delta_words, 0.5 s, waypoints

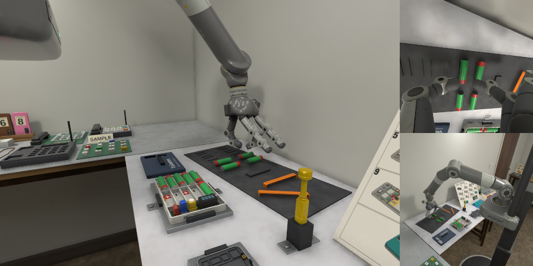R 145 224 689, 9 99 -14, 57 -17 -80, 24, tips 0 -25 158, 30 124 157, 0 22 161, -30 122 159. Camera 270, -1 24 97, 100 3 0

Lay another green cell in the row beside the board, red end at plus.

R right 5 down 17 away 8 cw 4 close 1t500500500i500500501m500500500r500503497
